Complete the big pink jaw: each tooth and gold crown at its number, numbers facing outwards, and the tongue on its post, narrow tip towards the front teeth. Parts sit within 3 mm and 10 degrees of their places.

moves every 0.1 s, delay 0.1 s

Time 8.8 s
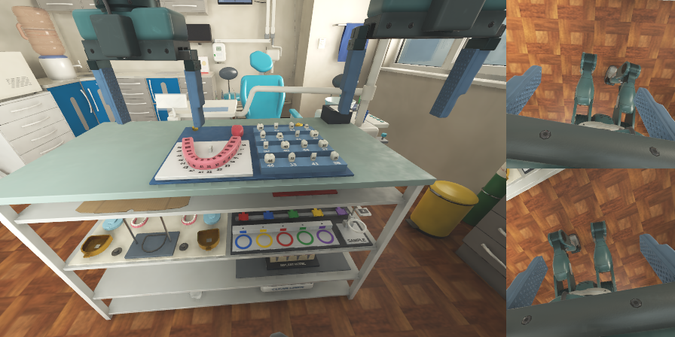C533 R547521310500600500599500486110e592483253 L466526317500600501599500487110e407488274 E507533

hold
L493500500
L482500500
L467500501e475518498
L454500501
L447501501
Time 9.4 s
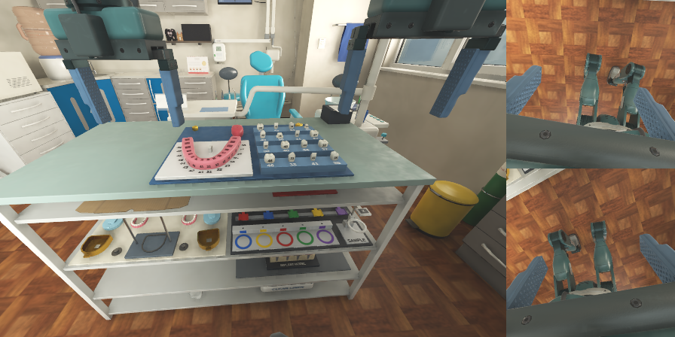C533 R547521310499600500599500486110e592483253 L456526318500600501599500487110e401492274 E507533

L445500501
L453500501e477517487
L466500501
L481499500
hold
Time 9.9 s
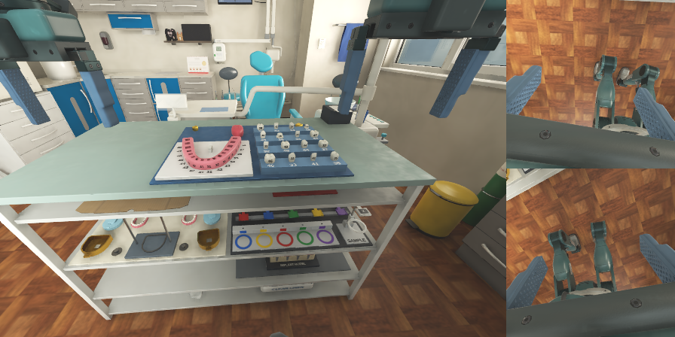C533 R547521310500600500599500486110e592483253 L432527319501600501599500487110e386503268 E507533

L499500500
hold
hold
R500498500 L500499500
R500495500e500495500 L500495500e501494500
R500490500e500489500 L500489500e500488500
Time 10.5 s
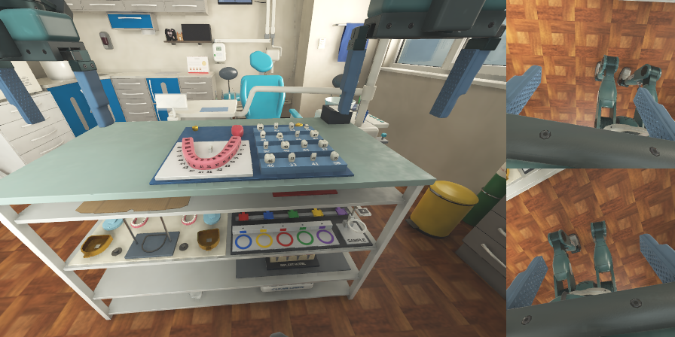C533 R548521310500600500599500486110e592483253 L431526318500600501599500487110e386503268 E507533

R500485500e500484500 L500484500e500484500
R500480500e500481500 L500480500e500481500
R500476500e499479500 L500476500e501478500
R500475500e499479500 L500476500e502478500
R500477500e499479500 L500478500e501479500
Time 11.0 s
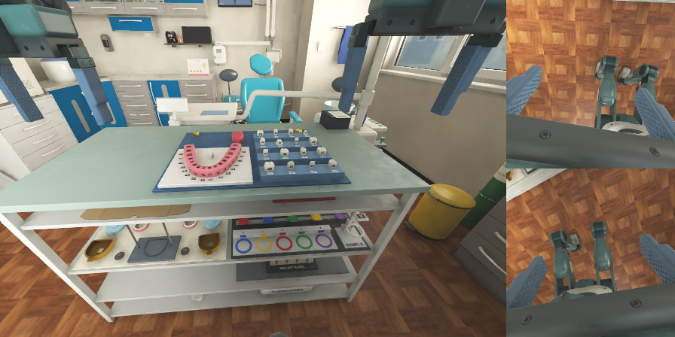C533 R548520310499600500599500486110e592483253 L431525318500600501599500487110e386503268 E507533

R500481500e500480500 L500480500e500480500
R500481500e500480500 L500480500e500480500
R500480500e500480500 L500480500e500480500
R500480500e501480500 L500480500e500480500
R500479500e500480500 L500480500e500480500
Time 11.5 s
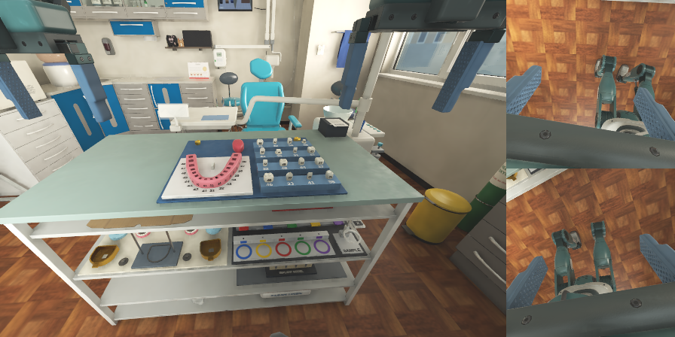C533 R547519310500600500599500486110e591483253 L431525319500600501599500487110e386503268 E507533

R500480500e500480500 L500481500e500480500
R500480500e500480500 L500479500e500480500
R500481500e501480500 L500480500e500480500
R500480500e500480500 L500481500e500480500
R500481500e500480500 L500481500e499480500
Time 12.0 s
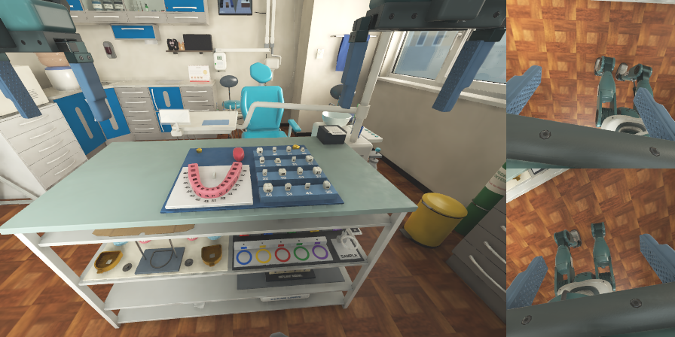C533 R547519310500600500599500486110e591483253 L431524319500600501599500487110e386503268 E507533

R500479500e500479500 L500479500e500480500
R500479500e500479500 L500480500e500479500
R500480500e500479500 L500480500e500480500
R500481500e501480500 L500480500e500480500
R500479500e500480500 L500479500e500479500
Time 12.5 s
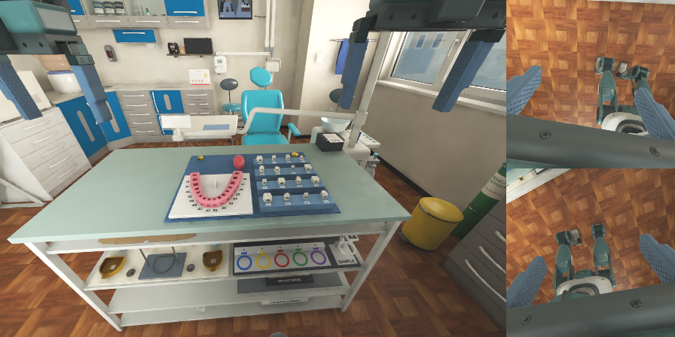C533 R547519310500600500599500486110e591483253 L431525318500600501599500487110e386503268 E507533

R500479500e500479500 L500480500e500479500
R500482500e501479500 L500482500e499480500
R500486500e502480500 L500486500e498482500
R500491500e502487500 L500491500e498488500
R500496500e501495500 L500496500
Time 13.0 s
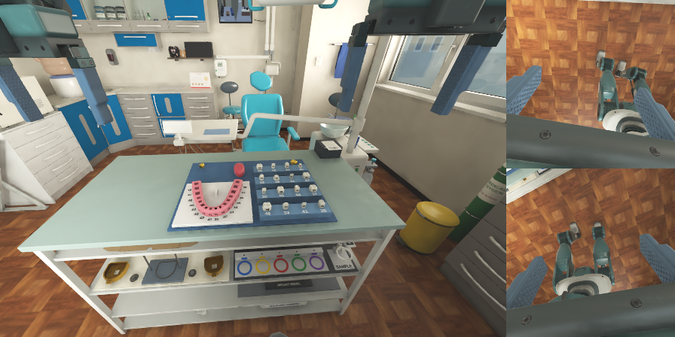C533 R547521310500600500599500486110e592483253 L431526319500600501599500487110e386503268 E507533

hold
hold
hold
hold
B507501508
B520503522
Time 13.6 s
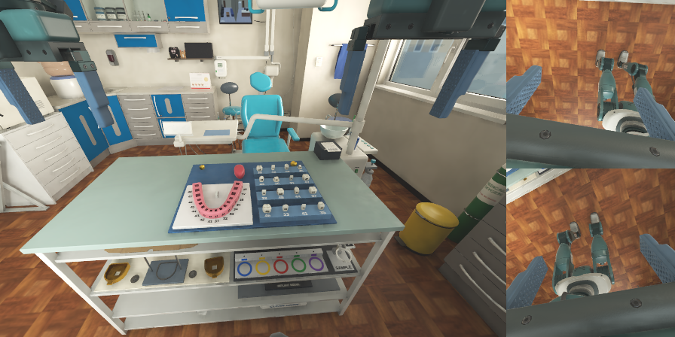C533 R547521310500600500599500486110e592483253 L431527318500600501599500487110e386503268 E507533

B536506539
B548508552
B554510559
B557511562
B554510559
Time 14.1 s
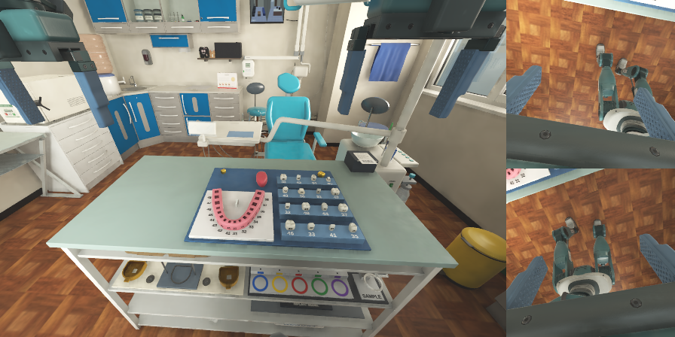C533 R547521310499600500599501486110e592483253 L431527318500600501599500487110e385503267 E507533

B547508552
B535506539
B520503523
hold
B500500501
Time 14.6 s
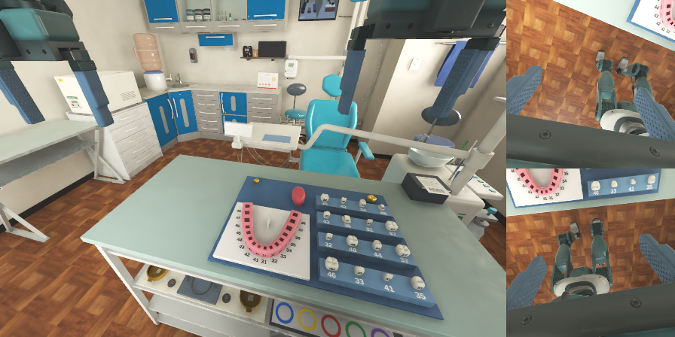C533 R547521310500600499599500486110e592483252 L431527318500600501599500487110e386503266 E507533

B500500500
B502500502
B504501504
B505501505
B506501506
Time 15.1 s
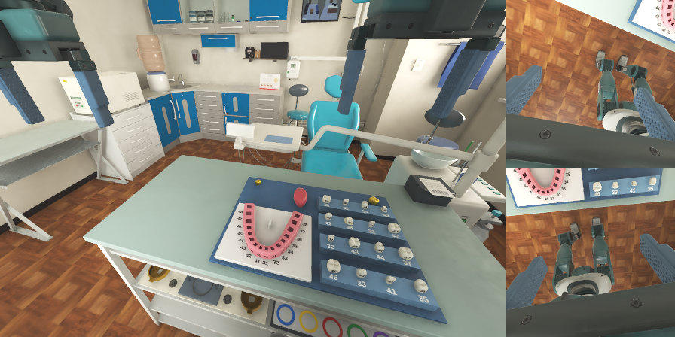C533 R547521310500600500599500486110e592483253 L431527318500600501599500487110e386503267 E507533

B506501507
B507501507
B507501508
B508501509
B509501510
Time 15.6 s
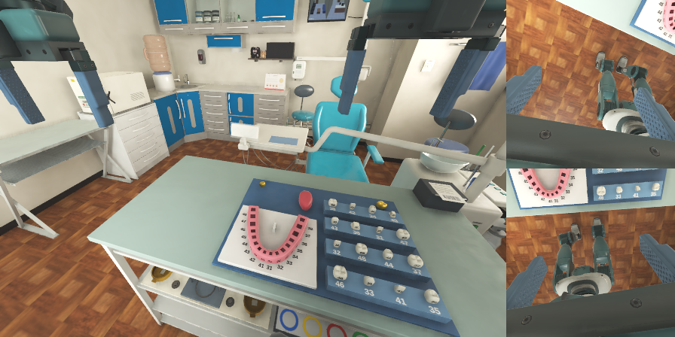C533 R547521310500600500599500486110e592483253 L431526318500600501599500487110e386503267 E507533

B509501510
B510501510
B510501511
B510502511
B510502512
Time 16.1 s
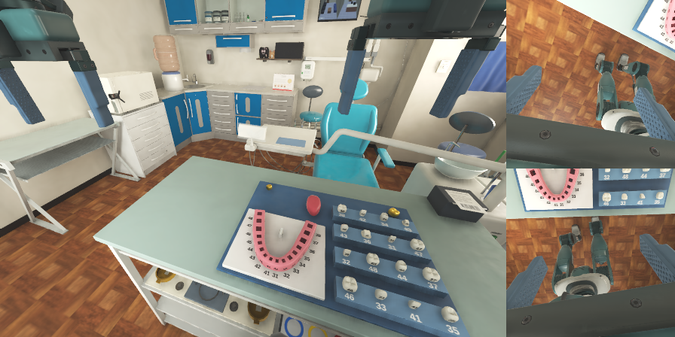C533 R547521310500600500599500486110e592483253 L431526318500600501599500487110e386503268 E507533

B511501512
B511501512
B511502511
B510502511
B510501511
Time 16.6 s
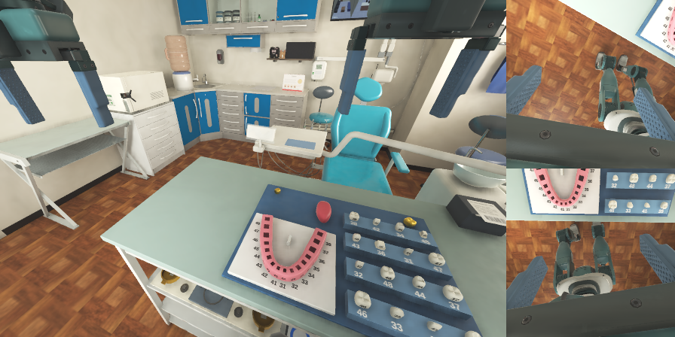C533 R547521310499600500599500486110e592483253 L431526318500600501599500487110e385503267 E507533

B510501511
B510501511
B509501510
B509501510
B508502509
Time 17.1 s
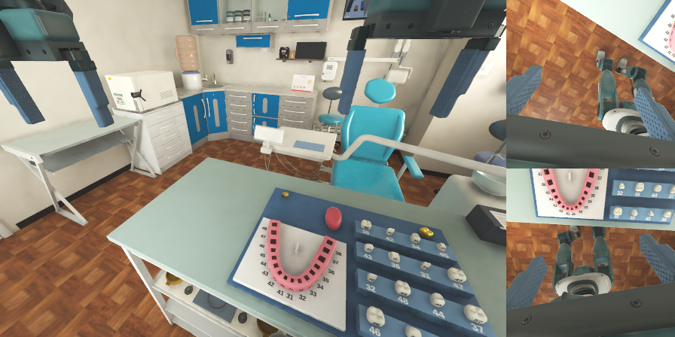C533 R547521310500600500599500486110e592483253 L431526318500600501599500487110e386503267 E507533

B508501508
B507501507
B506501507
B505501506
B505500505
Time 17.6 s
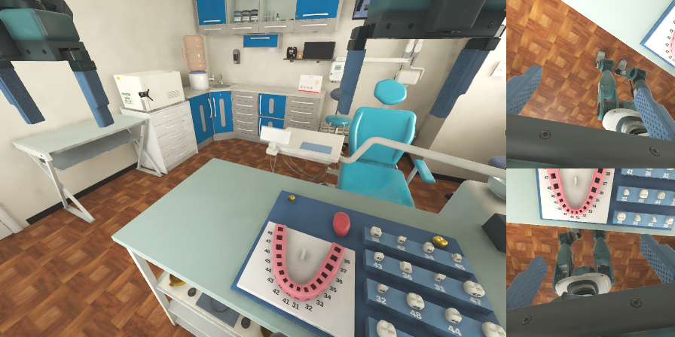C533 R547521310499600500599500486110e592483253 L431526318500600501599500487110e385503267 E507533

B504500504
B503500503
hold
hold
hold
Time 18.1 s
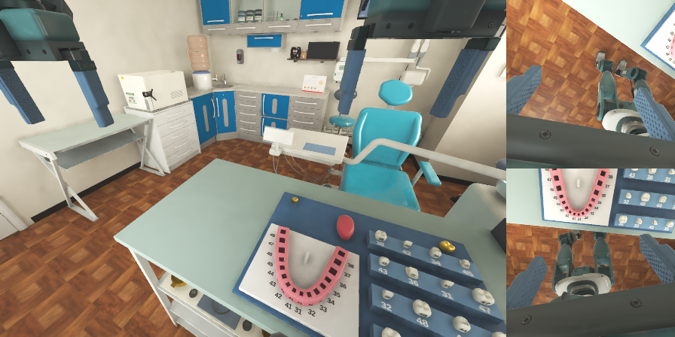C533 R547521310500600500599500486110e592483253 L431526318500600501599500487110e386503267 E507533

hold
hold
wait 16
E488505
E462516
E428529
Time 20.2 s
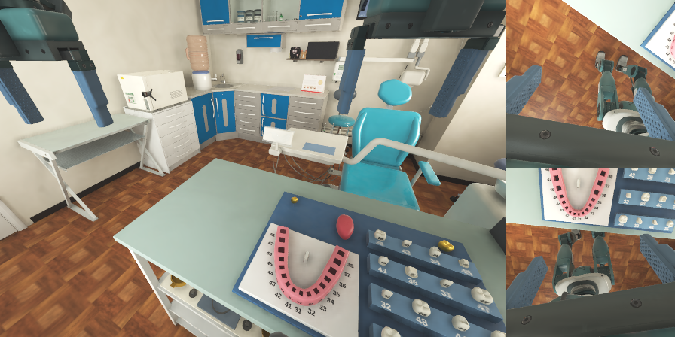C533 R547521311500600500599500487110e592483254 L430526318500600501599500488110e385503266 E506533

E401541
E389546
E397543
E422532
hold
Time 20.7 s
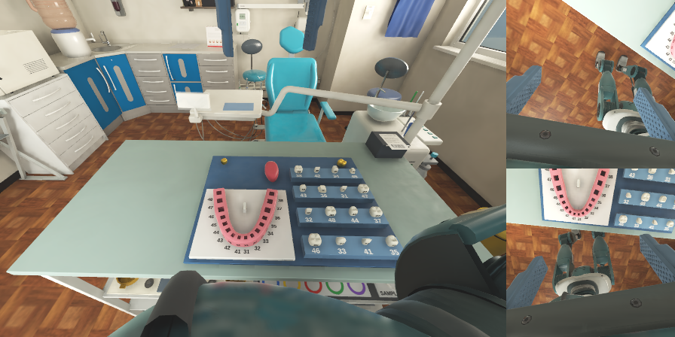C545 R503516324500600499594500534110e569478294 L396522277500600501594500535110e379499211 E479544

hold
hold
hold
hold
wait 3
R501503502500502500500
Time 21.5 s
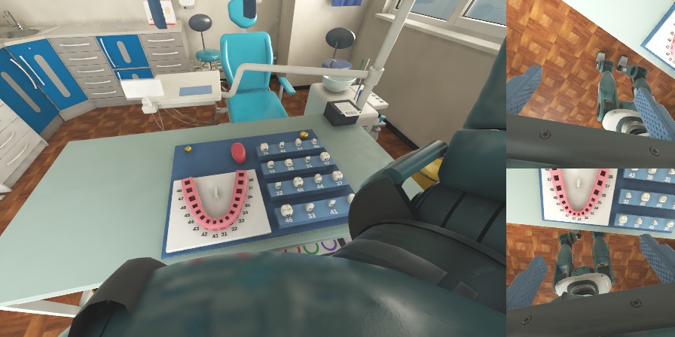C548 R488515324500600499588500548110e557477305 L389520261499600501587500549110e384497193 E470548

R502508505499505500500e502506508
R503514509498509500500e503512515
R504520513498513499500e505516519
R506525516498518499500e507521522
R508530518498521499500e509526525
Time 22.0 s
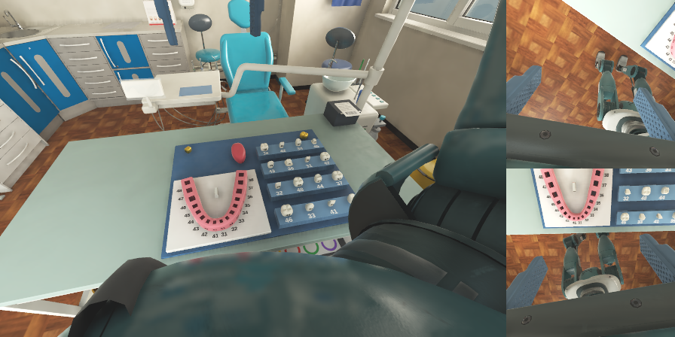C548 R489522328500600497594501533110e559482310 L389520261499600501587500549110e384497193 E470548

R510535519498524499500e512531526
R512539520498528500500e514535526
R514542521498531500500e517539524
R517543521498533499500e518542521
R519545520499536499500e520543517
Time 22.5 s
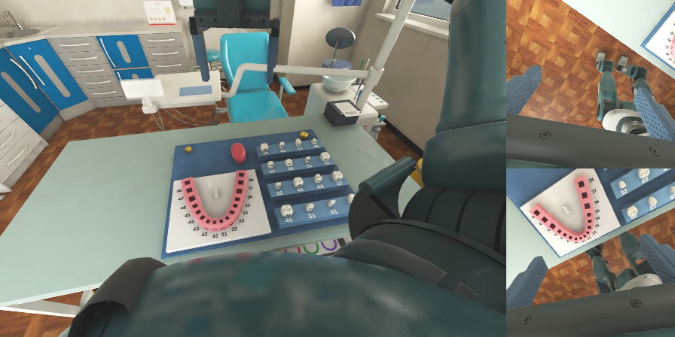C548 R496542339499600493599500483110e566499324 L389520261499600501587500549110e383497193 E470548

R521544519500537499500e522542512
R523542517500536499500e523540507
R525540515501536498500e523538503
R525537513501535498500e522532499
R525533511502532498500e521527496
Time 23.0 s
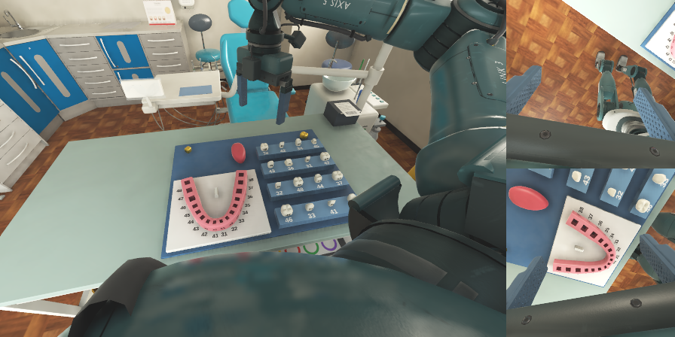C548 R508565348497600494566498425110e578521329 L389520261499600501587500549110e383497193 E470548

R524528510502529498500e521525494
R522523508502526498500e517521494
R519518506502521498500e513514494
R514513503502515498500e510510495
R509508502502509499500
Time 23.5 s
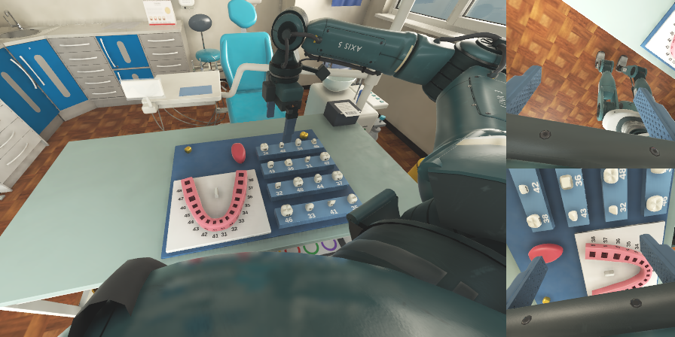C548 R520579353499600499523499403110e588533326 L389520261499600501587500549110e383497193 E470548

R504504501
R501501500500501500500
hold
hold
R503507503500499500460
